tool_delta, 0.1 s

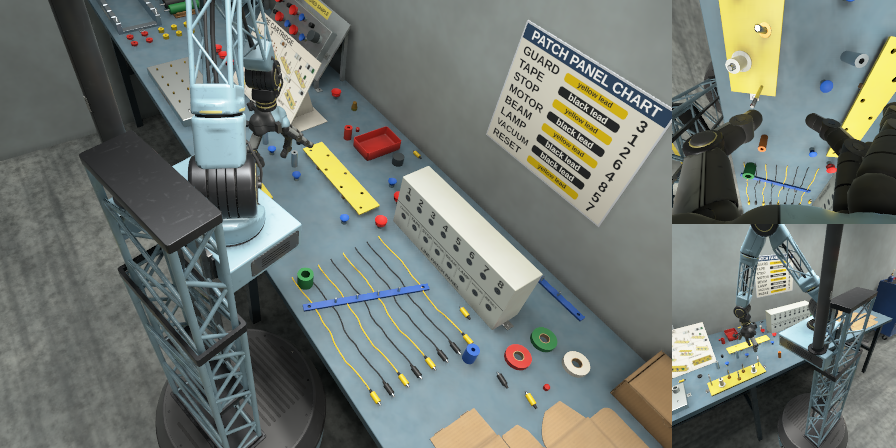R -132 1072 1188, 6 99 -9, 80 0 60, 59, tips 0 -42 176, 30 124 157, 0 41 178, -30 123 159. Base. Camera 1228, 5 76 65, 100 -6 0

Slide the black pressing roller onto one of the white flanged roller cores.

R475548505498501480501t500499500i500500500m500500500r500502498 B500500500
